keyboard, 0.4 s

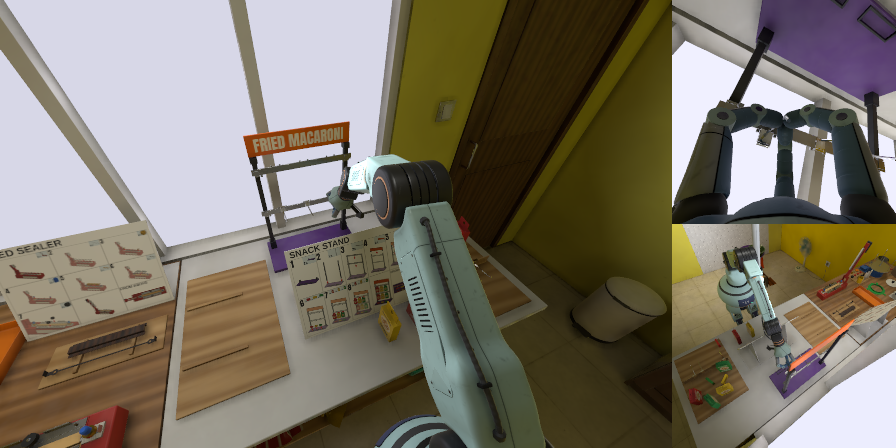R -1 585 771, -23 80 55, -94 -4 -33, 1, tips 0 -10 132, 7 4 132, -5 4 132. Base. Camera 1578, 0 66 75, 100 0 0

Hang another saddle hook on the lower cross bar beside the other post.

> a1 f1 w3 x1
